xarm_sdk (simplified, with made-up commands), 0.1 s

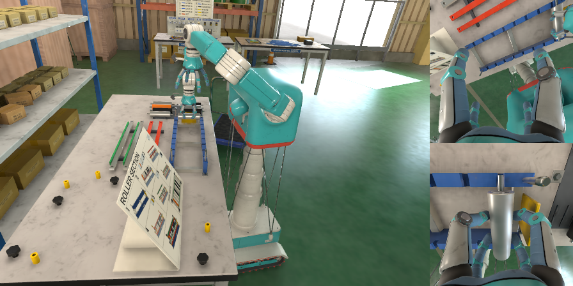R 350 -201 940, 0 0 -100, -81 -58 0, 50, tips 0 -32 123, 31 0 123, 0 32 123, -31 0 123. L 378 70 1207, 0 0 -100, 21 -98 0, 126, tips 0 73 123, 73 0 123, 0 -73 123, -73 0 123. Base. Camera 586 1228 1586, -24 -84 -49, -97 24 6
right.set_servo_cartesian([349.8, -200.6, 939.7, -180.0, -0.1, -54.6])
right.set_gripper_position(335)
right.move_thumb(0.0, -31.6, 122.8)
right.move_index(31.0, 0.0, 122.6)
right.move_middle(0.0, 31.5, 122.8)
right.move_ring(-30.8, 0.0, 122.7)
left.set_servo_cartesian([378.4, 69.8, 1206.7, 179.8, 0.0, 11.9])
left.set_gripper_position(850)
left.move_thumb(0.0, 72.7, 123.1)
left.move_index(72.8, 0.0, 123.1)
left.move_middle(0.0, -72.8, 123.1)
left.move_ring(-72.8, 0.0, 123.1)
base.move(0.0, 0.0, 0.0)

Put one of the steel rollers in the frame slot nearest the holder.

right.set_servo_cartesian([349.4, -200.7, 939.4, -179.8, -0.1, -54.6])
right.set_gripper_position(236)
right.move_thumb(0.0, -20.7, 119.4)
right.move_index(15.1, 0.0, 117.7)
right.move_middle(0.0, 14.0, 116.6)
right.move_ring(-14.4, 0.0, 117.4)
left.set_servo_cartesian([378.0, 69.7, 1206.7, 179.8, 0.0, 11.9])
base.move(0.2, 0.0, 0.0)
